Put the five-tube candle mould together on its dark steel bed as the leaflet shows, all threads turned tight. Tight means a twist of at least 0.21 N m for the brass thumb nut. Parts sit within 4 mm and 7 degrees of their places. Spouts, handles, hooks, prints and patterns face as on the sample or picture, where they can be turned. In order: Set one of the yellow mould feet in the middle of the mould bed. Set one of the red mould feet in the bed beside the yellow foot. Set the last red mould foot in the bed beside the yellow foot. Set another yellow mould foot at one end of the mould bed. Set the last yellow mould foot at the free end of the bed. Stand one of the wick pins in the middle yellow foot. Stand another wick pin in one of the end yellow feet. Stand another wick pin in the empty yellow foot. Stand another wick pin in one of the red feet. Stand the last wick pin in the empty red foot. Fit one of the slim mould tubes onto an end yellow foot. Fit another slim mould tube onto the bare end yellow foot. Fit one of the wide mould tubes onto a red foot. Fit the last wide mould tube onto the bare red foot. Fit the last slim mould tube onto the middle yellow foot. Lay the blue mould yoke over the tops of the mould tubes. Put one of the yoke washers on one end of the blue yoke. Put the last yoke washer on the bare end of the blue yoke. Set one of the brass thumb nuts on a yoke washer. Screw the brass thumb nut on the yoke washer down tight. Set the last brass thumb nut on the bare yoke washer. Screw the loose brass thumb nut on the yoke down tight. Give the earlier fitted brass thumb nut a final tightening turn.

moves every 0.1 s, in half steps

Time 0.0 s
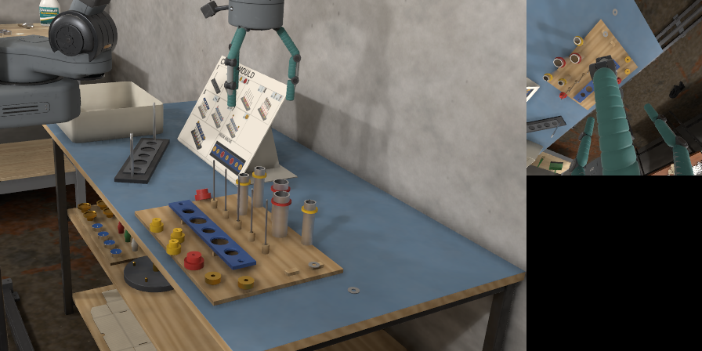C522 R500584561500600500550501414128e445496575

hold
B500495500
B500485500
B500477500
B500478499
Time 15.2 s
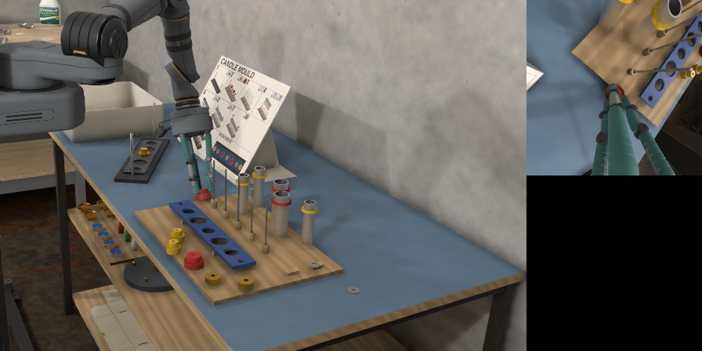C522 R470665642521591464542459419028e446544646

R499490502
R496478507
R489460515
R477448524502500501500
R459450541505500504504
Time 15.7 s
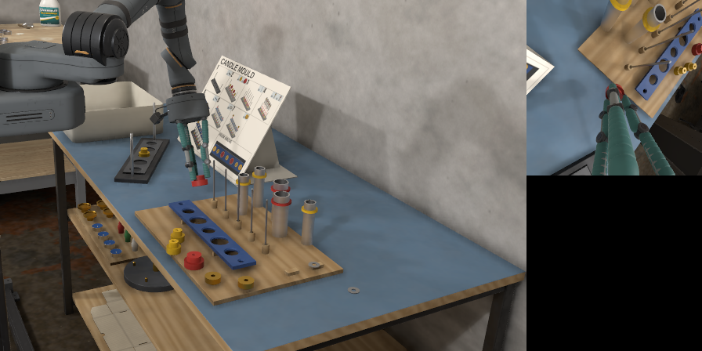C522 R466656646521592466543460419028e443537645

R444462560508500507500
R434478571511500510500
R431490576515502511500
R430500578519500513500
R430506578521500513500
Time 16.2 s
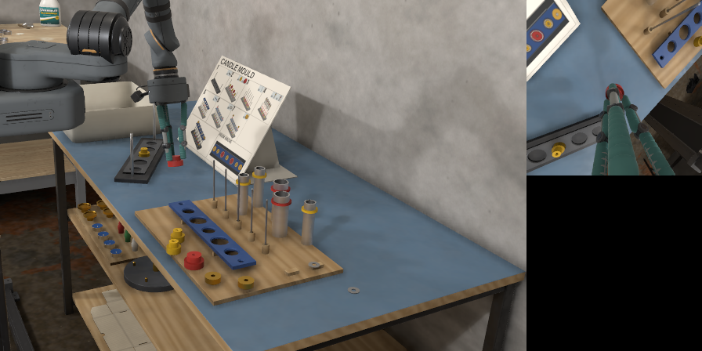C522 R448652666512597479546475415028e434530649

R429508580521500513500
R429510580521500513500
R429512580521500513500e472514510
R430514578520500511500
R437516568516500509500
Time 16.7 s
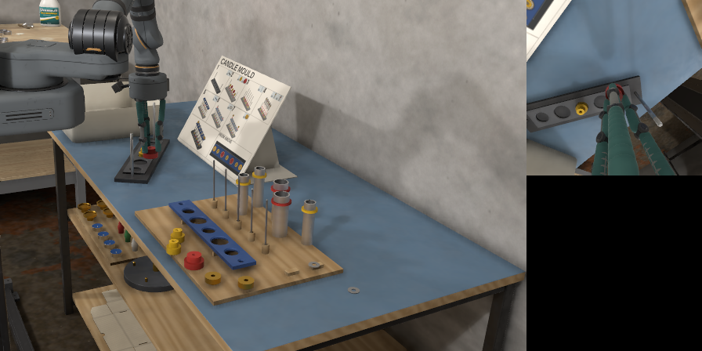C522 R430654685503600494547493412028e427533654

R446518560512500508500
R465516543
R479514525
R492508510
hold
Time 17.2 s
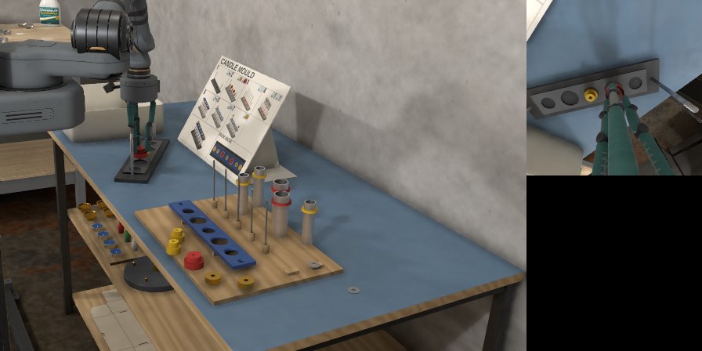C522 R421658695500600499547500412028e423537659

hold
hold
R500510500
R500518500
R500520500501500498500
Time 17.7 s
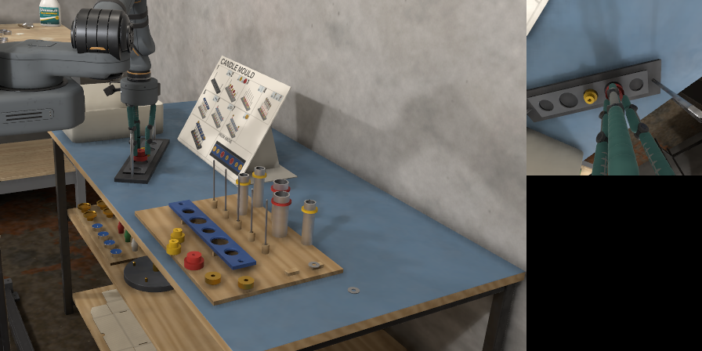C522 R422661695500600499547500412028e423539659

R499518502
R500516500
R500514500
hold
hold
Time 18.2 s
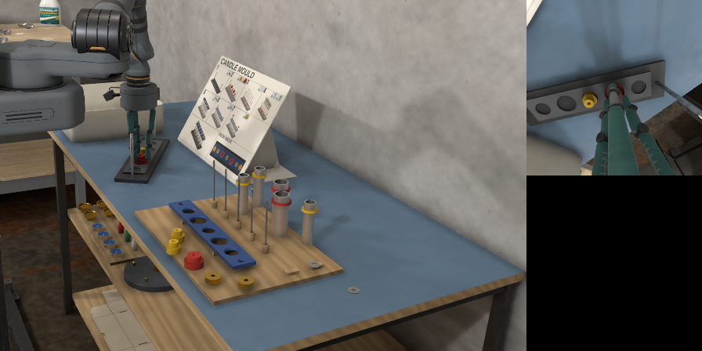C522 R422664695500600500547499412028e422541660

R500502500500500500515
hold
hold
hold
R500500500
hold
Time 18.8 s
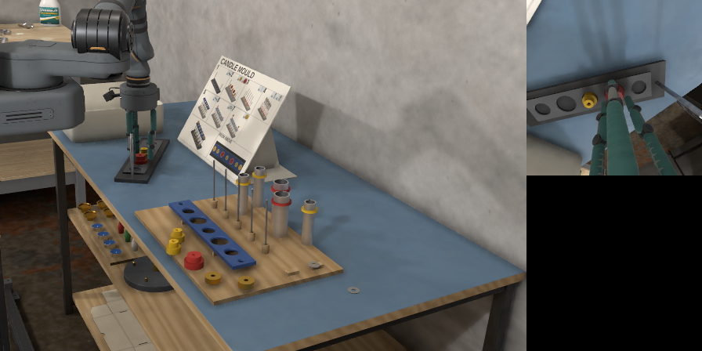C522 R422664695500600500547499412043e422542660

R502496501
R500486500
R500472500
R501446498
R503422492
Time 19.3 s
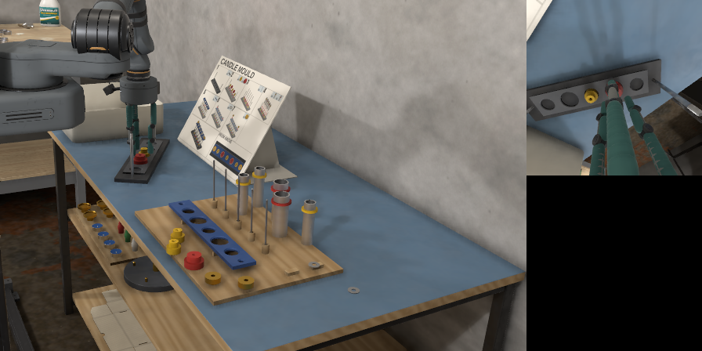C522 R422658695500600500547500412043e422536658

R506408481
R511406468
R519414449
R525428432
R530450415
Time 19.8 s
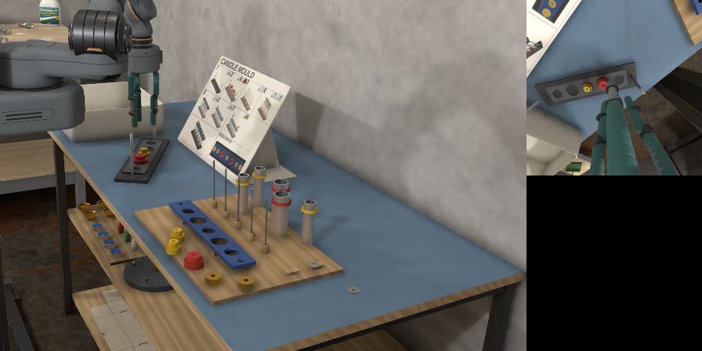C522 R425636686500600501547500412043e425517643

R533470406
R535490400e514474425
R538506399
R538516399
R537520401
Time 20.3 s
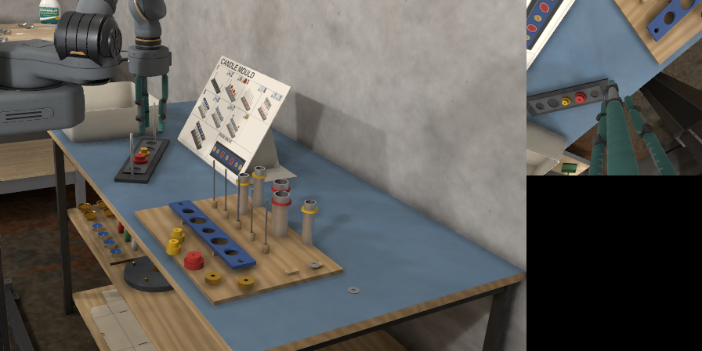C522 R436632658500600500547500412043e429510623

R537520403
R535520400
R535522400
R537522401
R537520401
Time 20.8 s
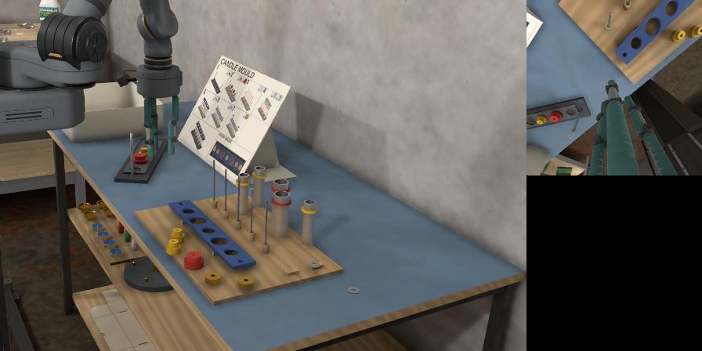C522 R446638631500600500547500412043e435509610

R537520401e529510444
R535520400e528514440
R535520400e528514435
R537520403e528514434
R537522401e533518433
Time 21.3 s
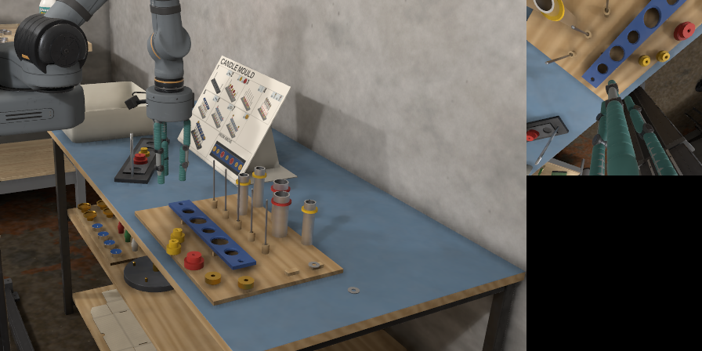C522 R455643604500600500547500412043e444512593

R537520401e534518429
R537520401e533518425
R537520401500502500500e530520422
R539522401e528520421
R537524401
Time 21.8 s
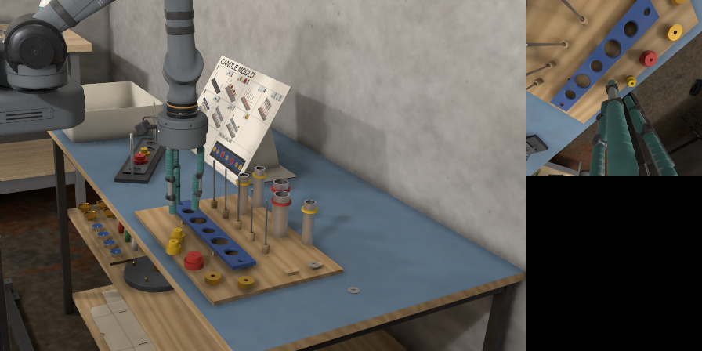C522 R466649577500600501546501411043e453517572

R537524403
R534524410
R528526421
R521522444
R513518468
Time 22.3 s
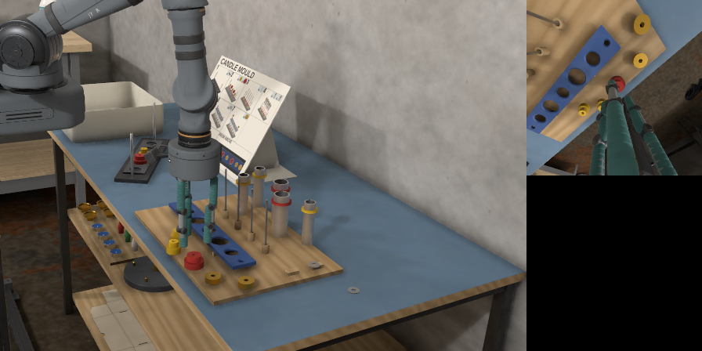C522 R473655556499600501546501411043e458525554

R506510487
hold
hold
R499500502498500499500
hold
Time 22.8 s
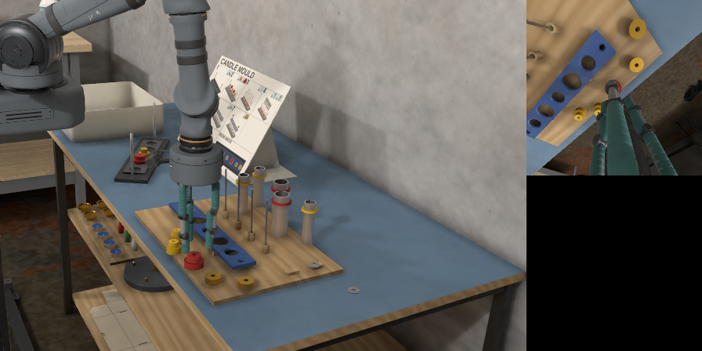C522 R474657553500600500546500411043e459526553

hold
R500506500
R498514499
R498524499
R500528500
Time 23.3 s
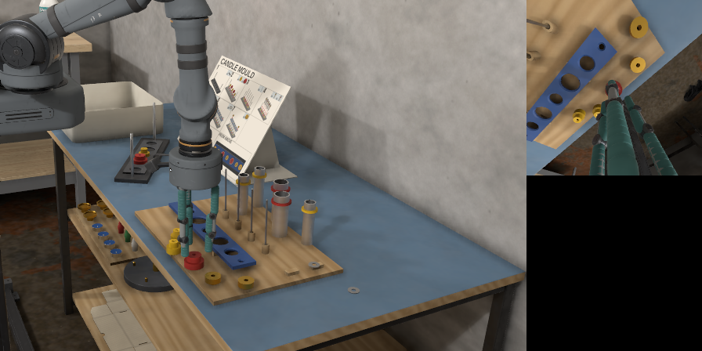C522 R474660554500600500546500411043e461528554

R500524500
R500518500
hold
R500502500
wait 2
R500500500500500500480
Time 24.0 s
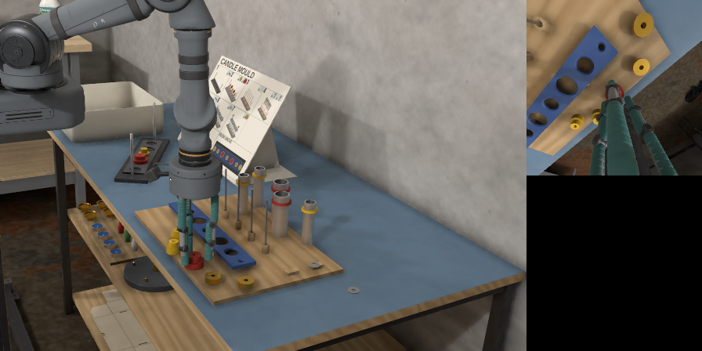C522 R474664554500600500546500411043e462532553

R500500500500502500500
hold
R500500500500500500500
R500500500500498500500
R500498500
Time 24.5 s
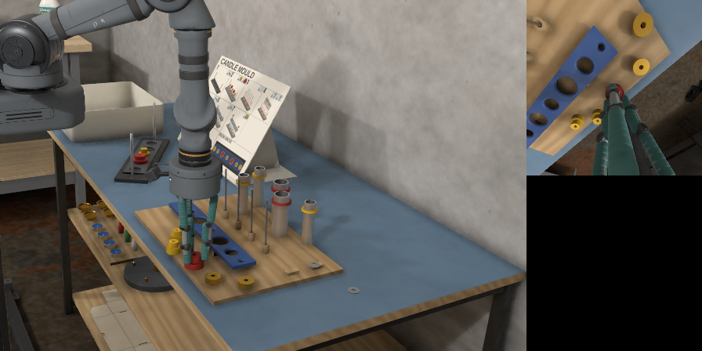C522 R474664554500600500546500411028e462532553

R499486502
R498472506500500500493
R492452525
R486440548
R479446575
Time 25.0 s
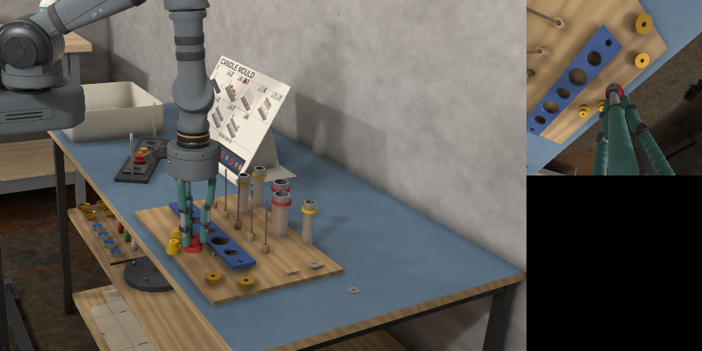C522 R473656557501600500546500411028e458523558

R470460596
R467476605
R466488609501500503504
R465496611
R467498611
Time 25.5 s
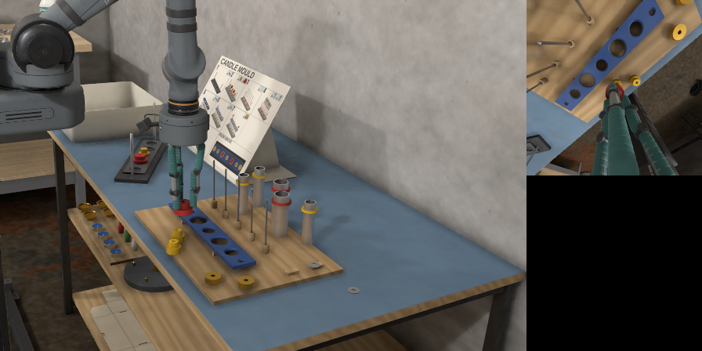C522 R465648583500600500546500411028e454516581

R470500610
R470500610
R470500610
R468500609
R468500609
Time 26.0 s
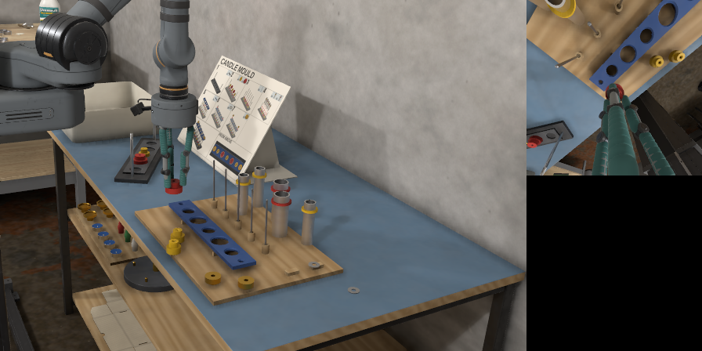C522 R455648616500600499546499411028e450516610

R470498610
R470498610
R470500610
R470502610
R470500610
